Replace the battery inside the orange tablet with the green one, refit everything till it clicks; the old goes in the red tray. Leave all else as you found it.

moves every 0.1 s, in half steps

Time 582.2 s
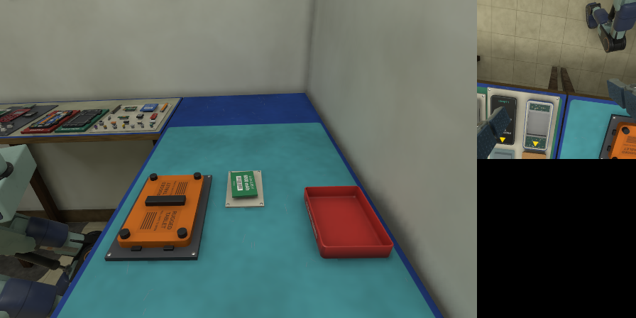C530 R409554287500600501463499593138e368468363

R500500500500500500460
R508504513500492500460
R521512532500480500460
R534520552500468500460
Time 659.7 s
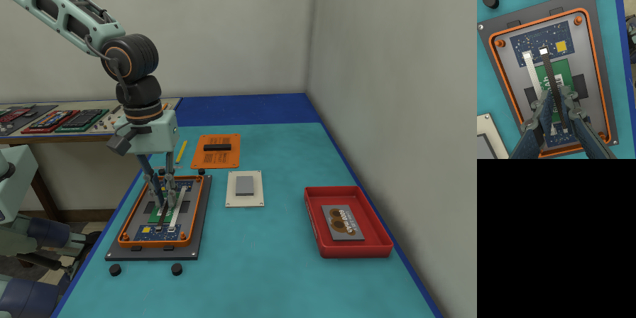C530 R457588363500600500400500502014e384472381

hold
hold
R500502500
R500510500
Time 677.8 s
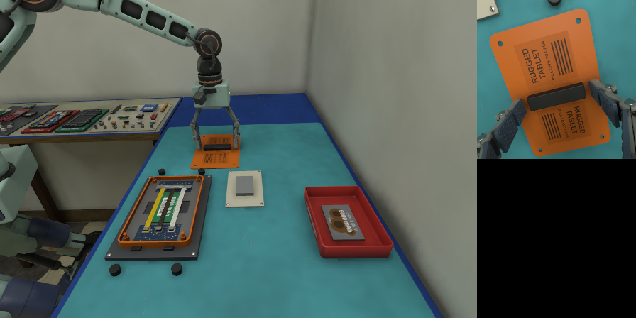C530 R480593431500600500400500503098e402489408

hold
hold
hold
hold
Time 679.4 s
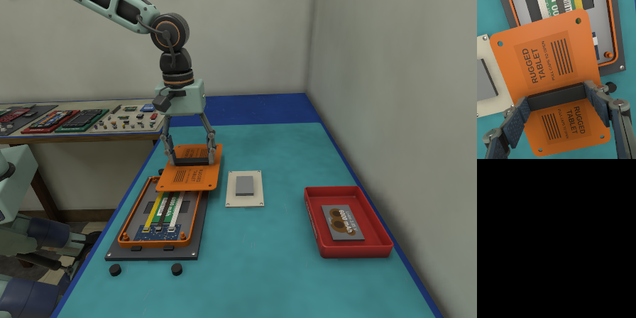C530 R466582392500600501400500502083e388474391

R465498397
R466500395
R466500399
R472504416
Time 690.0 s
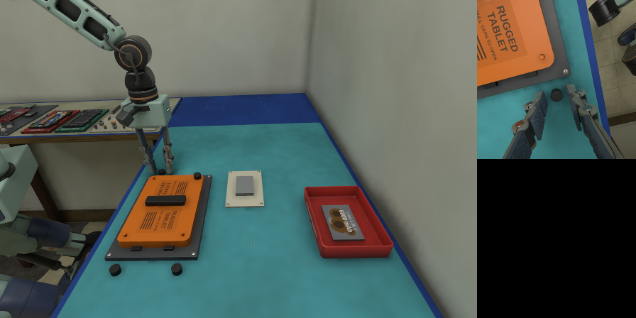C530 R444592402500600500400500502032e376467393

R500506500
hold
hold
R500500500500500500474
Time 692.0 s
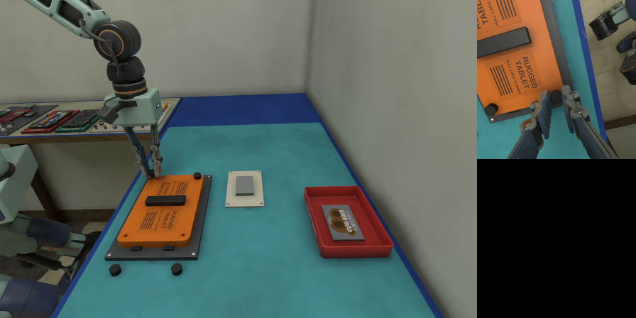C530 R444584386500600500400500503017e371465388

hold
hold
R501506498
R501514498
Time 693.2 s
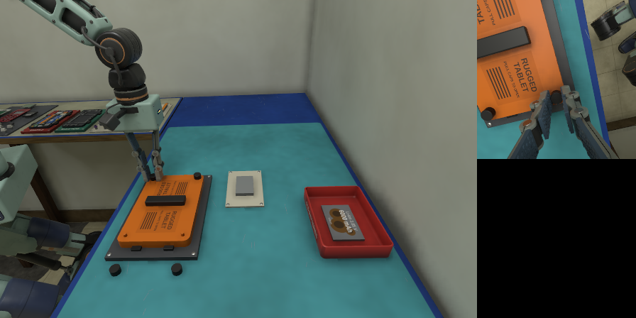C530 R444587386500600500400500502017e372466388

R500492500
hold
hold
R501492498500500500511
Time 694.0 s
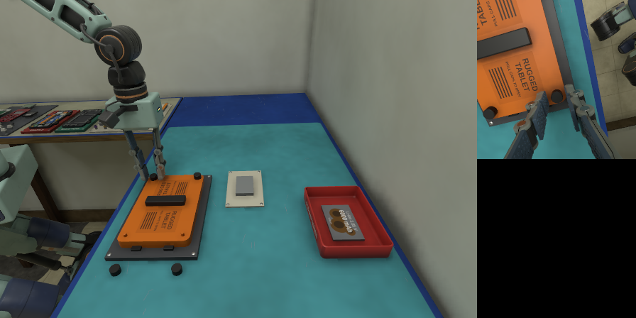C530 R444586386500600500400500502028e371465388

R500482500
R500478481500500500504
R498482447
R497490415
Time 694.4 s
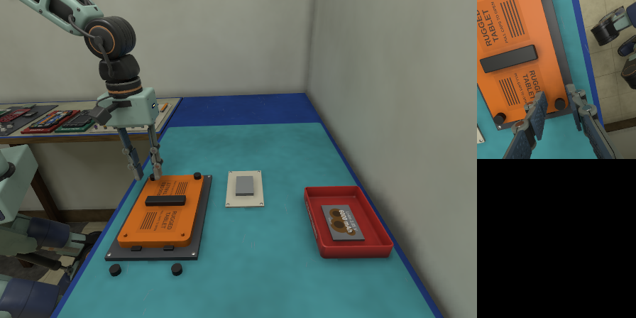C530 R443581378500600500400500502032e369464386

R498498399
R497500390
R497500388
R498500393
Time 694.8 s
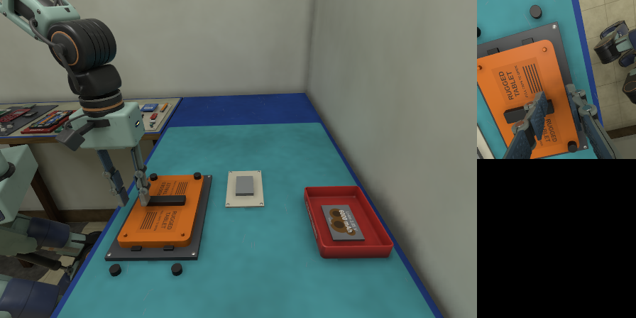C530 R443581355500600501400500502032e371465380

R497500390
R497502390
R496506392
R498520413
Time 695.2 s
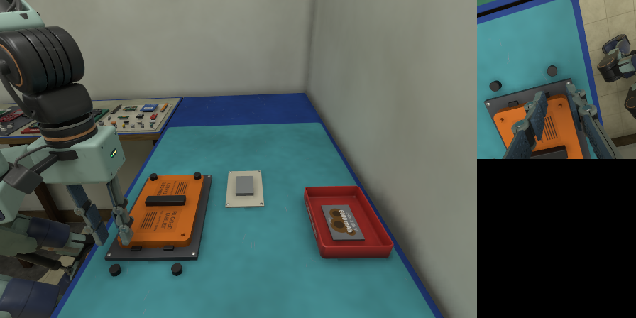C530 R442582331500600501400500503032e376469372

R499538449e531518482
R501538477
R500518492
R499504497498502499500
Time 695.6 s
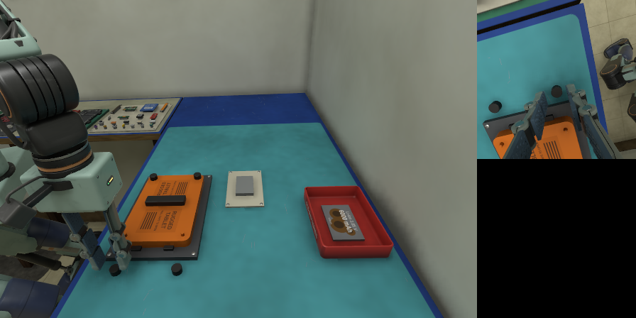C530 R442588326500600501400500502032e381472369

hold
hold
R500510500
R500520500
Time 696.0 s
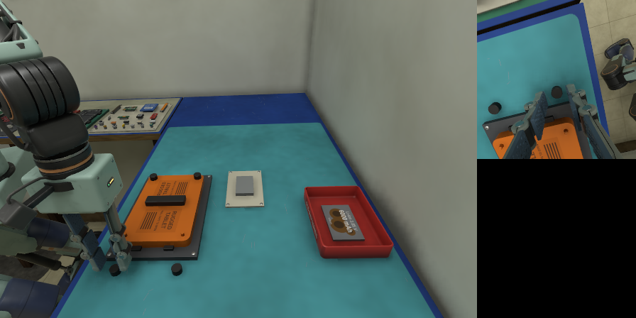C530 R442590326500600500400500503032e381472369

R500522500
R500518500
R500512500
R500506500
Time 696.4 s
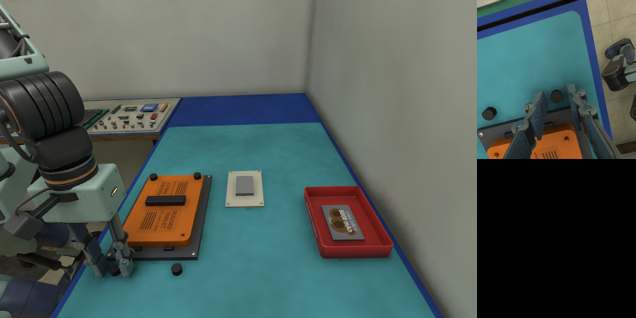C530 R442593326500600500400500503032e383473368

hold
R500500500500500500474
hold
hold
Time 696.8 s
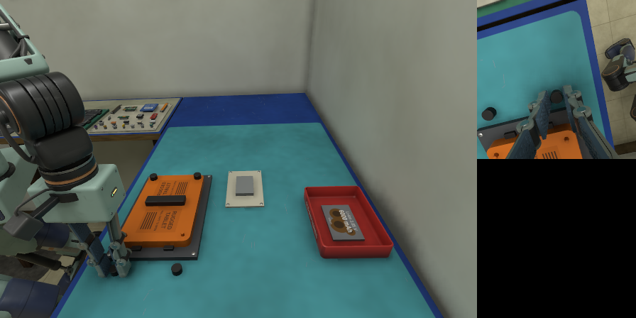C530 R442593326500600500400500503018e383473368

hold
hold
hold
R500498500
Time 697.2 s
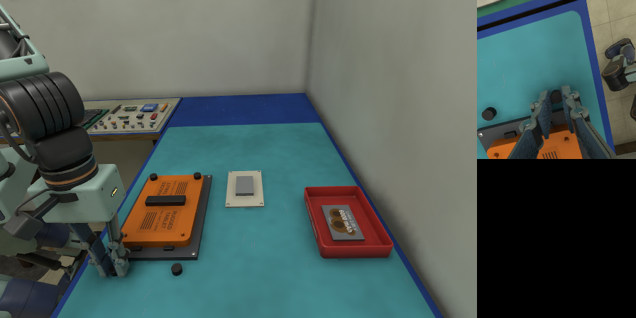C530 R442593326500600500400500503017e383473368

R500484500
R499468502
R500454508
R500450519
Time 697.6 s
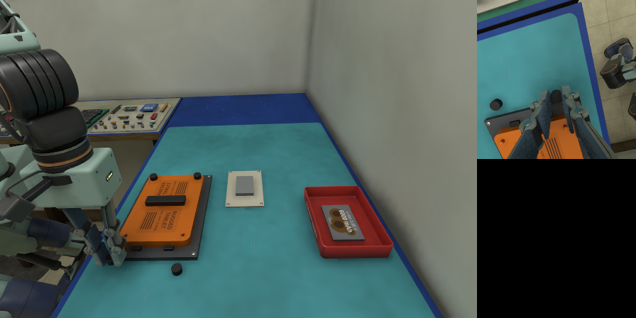C530 R442586327500600500400500503017e380471369

R501462542
R503480564499498502500
R502502559
R501516542
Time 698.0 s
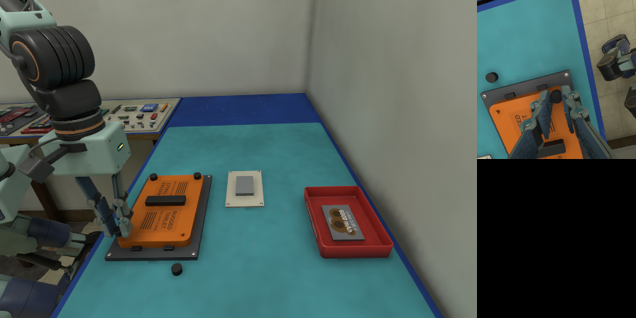C530 R442583339500600499400500502017e376468375

R502516521
hold
hold
hold
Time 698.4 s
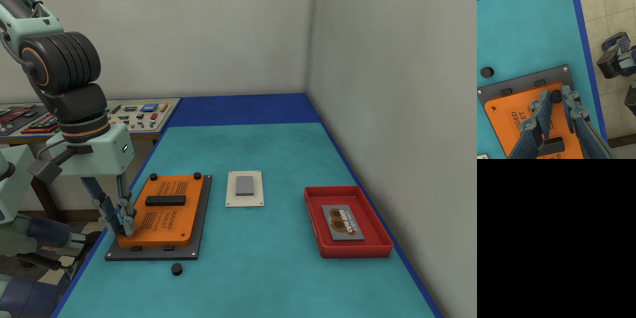C530 R443584341500600500400500502017e376468375

R500506500
R500512500
R500518500
R500522500501500498500
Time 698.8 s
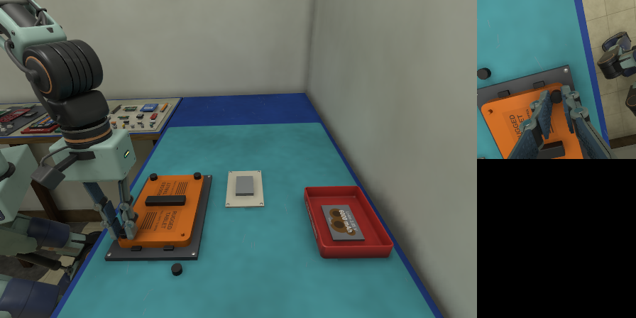C530 R443587341500600500400500502017e377469375

R500524500
R500530500
hold
R500526500
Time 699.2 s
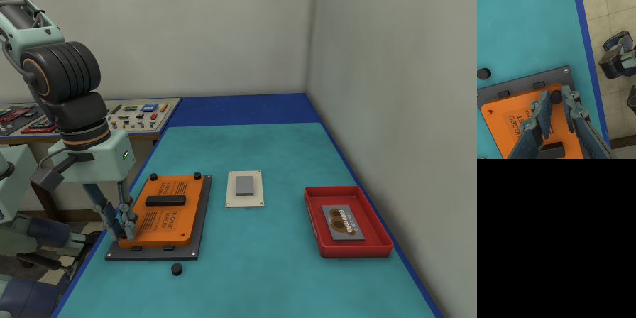C530 R443587341501600500400501502017e378469374

R500512500
R500496500
R499492502
hold
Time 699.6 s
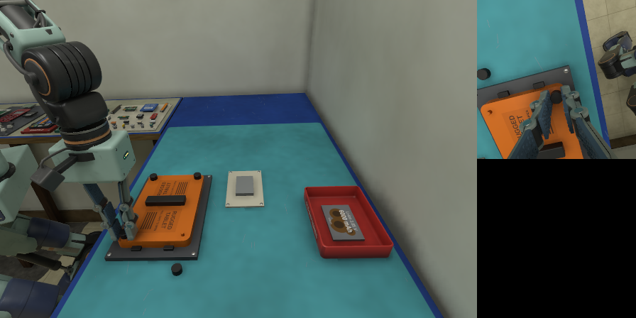C530 R443587341500600500400500502017e377469375

hold
R500492500500500500511
hold
hold
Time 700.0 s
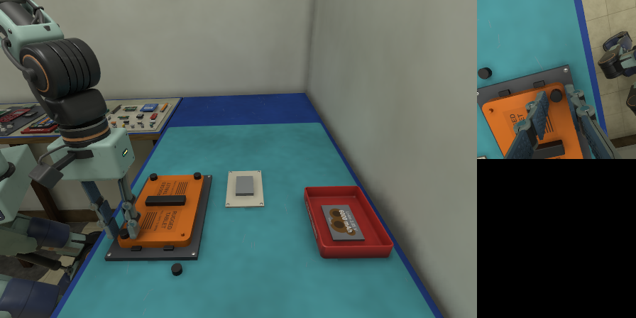C530 R443586341500600500400500502028e377468375

hold
R500494500
R500482500
R515476492500500500504
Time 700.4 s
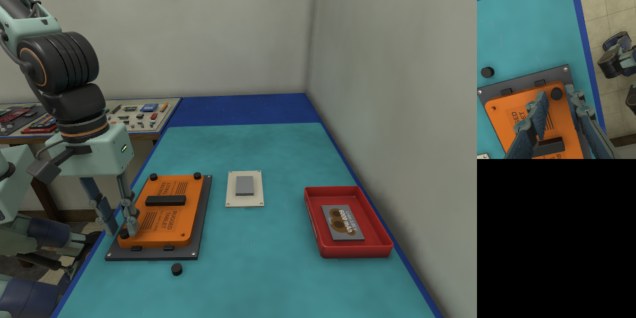C530 R443583340500600500400500502028e376468375

R540482479
R563492465
R576496457
R580502452
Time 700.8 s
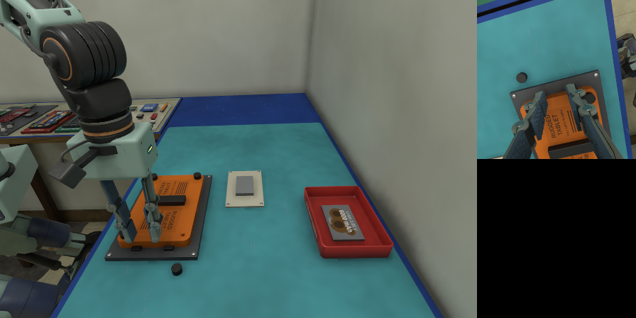C530 R457581332500600500400500502032e385473371

R579510454
R563522465
R539536481
R518534491
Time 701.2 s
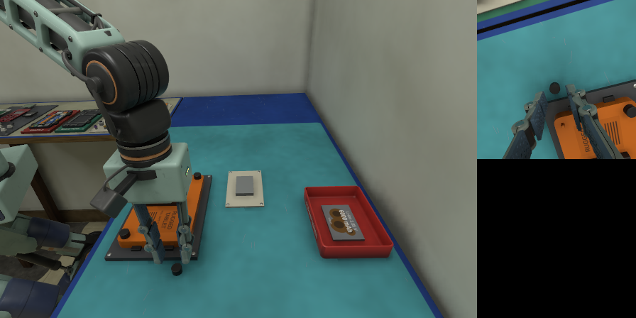C530 R469587326499600501400499503032e397484365

hold
R500502500
hold
hold
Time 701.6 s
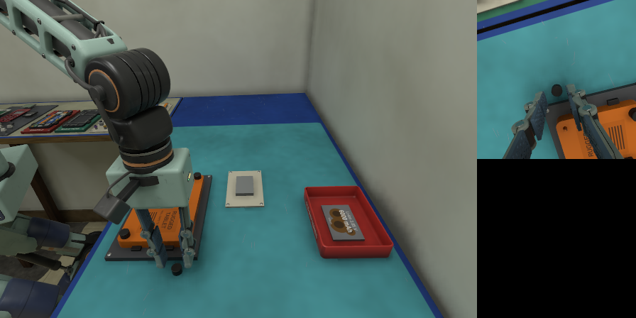C530 R469588326500600500400500503032e398485365

R499510497
R497522497
R499524497
R500518500
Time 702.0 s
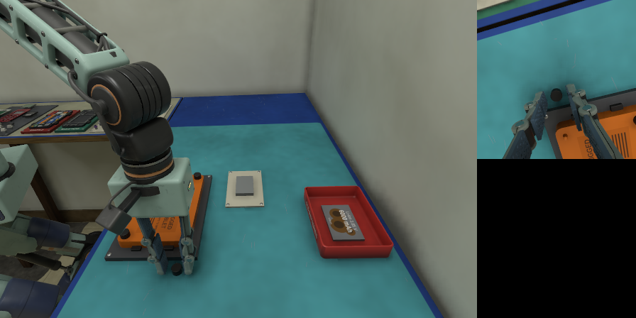C530 R469592325500600500400500503032e398486364

R500510500
R500506500
hold
hold
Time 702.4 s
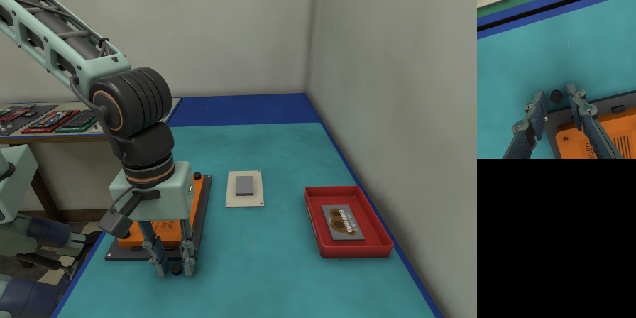C530 R469593325500600500400500503032e399486364

R500500500500498500474
hold
hold
hold
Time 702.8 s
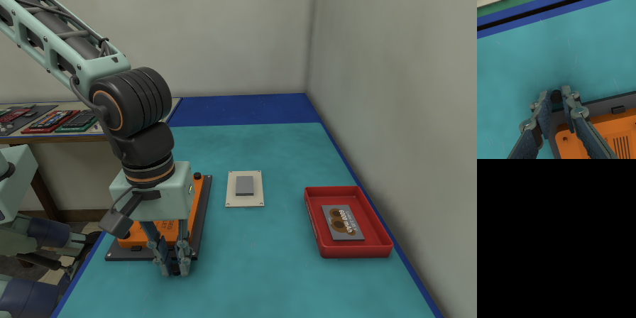C530 R469593325500600500400500502017e399486364

hold
hold
R500496500
R500484500
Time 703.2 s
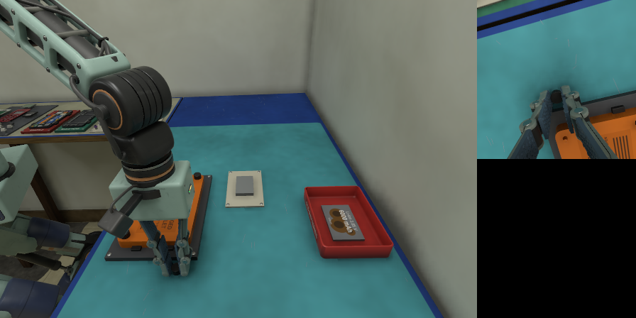C530 R469592325500600500400500502017e399486364

R499468502
R500454508
R500450519
R503464545
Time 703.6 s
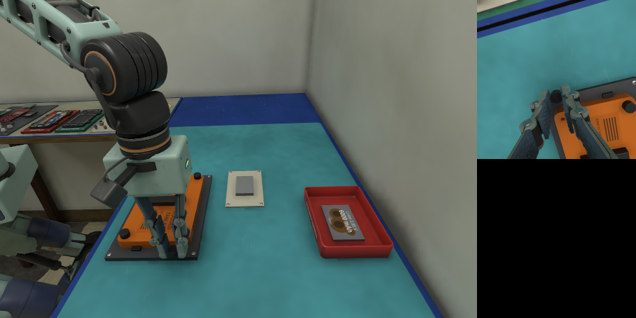C530 R469583328501600500400501502017e396483366

R505482564499502502500e493484537
R504504562e499492535
R503516543
R500514519
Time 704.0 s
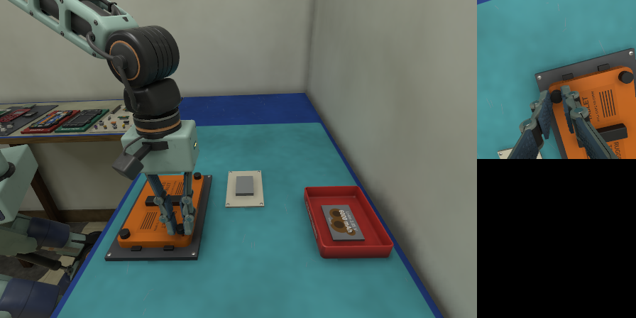C530 R470584340500600499400500502017e395480373

R500504506
hold
hold
R501506498
R501514498
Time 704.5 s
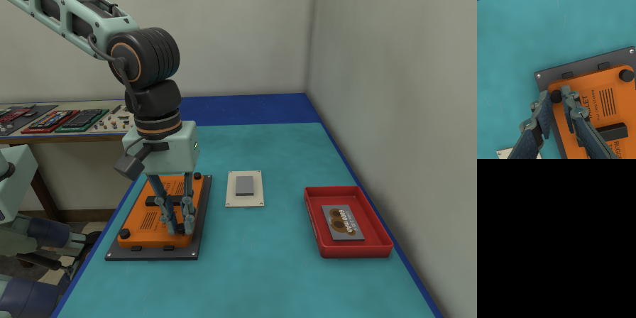C530 R470584340500600500400500503017e395481373

R500520500
R500522500
R500524500
R500530500
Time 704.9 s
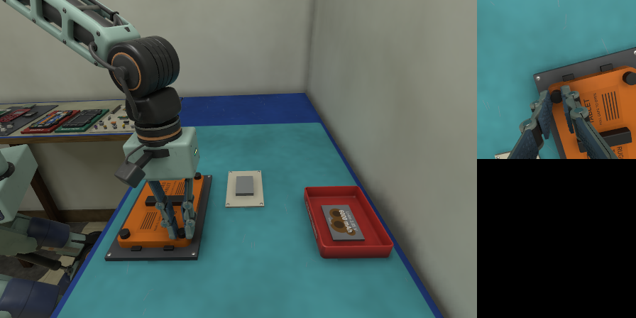C530 R470586340500600499400501503017e396481372

R499532502
R499530502
R499512502
R499496502502500501500
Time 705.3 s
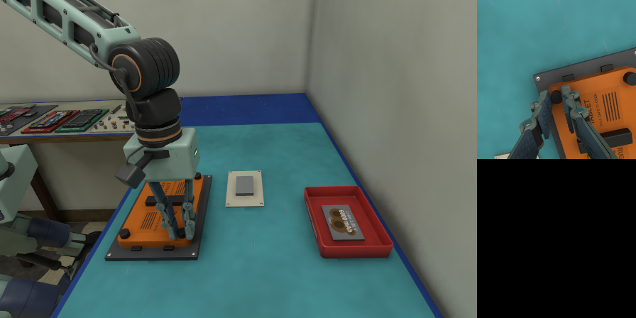C530 R470587340500600499400500503017e396481372

R499494502
hold
hold
R499492502500500500511
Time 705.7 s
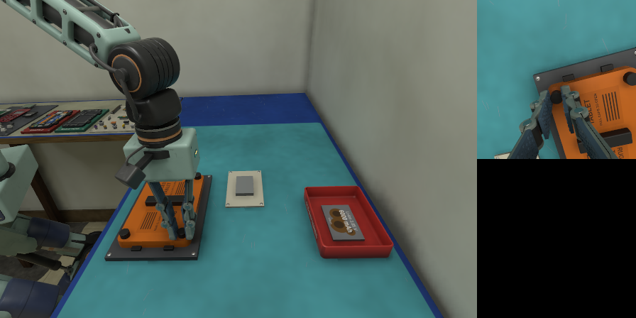C530 R470587340500600500400500503017e396481372

hold
hold
hold
R501494498
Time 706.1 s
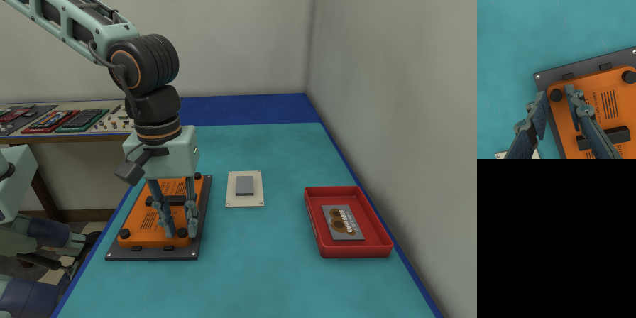C530 R470586340500600500400500503028e395481372

R500482500
R497462501500500500540
R493440502500500500540
R479426506500500500540
